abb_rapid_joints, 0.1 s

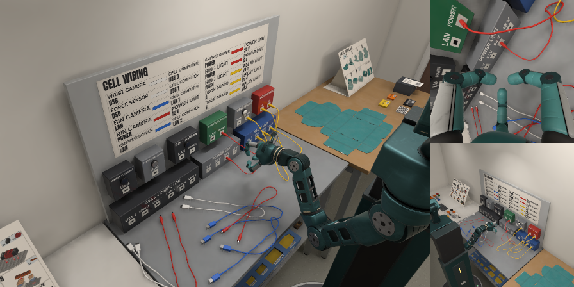R joints 110 25 117 25 -57 163, -42 -561 151, -1 -73 -68, -4 68 -73, 23, tips 0 -20 136, 17 10 137, -17 10 137. Torso joints 535. Base. Camera 761 10 976, -57 -55 -61, -70 72 1
MoveAbsJ [109.5,24.6,116.9,24.8,-57.2,162.6], vmax, fine, tool0;
g_MoveTo 23.1;
Set_thumb [0.0,-19.8,136.5];
Set_index [17.1,9.9,136.8];
Set_middle [-17.2,10.0,136.7];
Set_torso [534.8];
Set_base [0.0,0.0,0.0];

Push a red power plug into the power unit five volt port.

MoveAbsJ [107.3,20.5,126.5,24.9,-64.7,158.6], vmax, fine, tool0;
g_MoveTo 23.3;
Set_thumb [0.0,-20.4,137.1];
Set_index [17.0,9.8,136.9];
Set_middle [-16.9,10.3,136.6];
Set_base [-0.1,0.0,0.0];
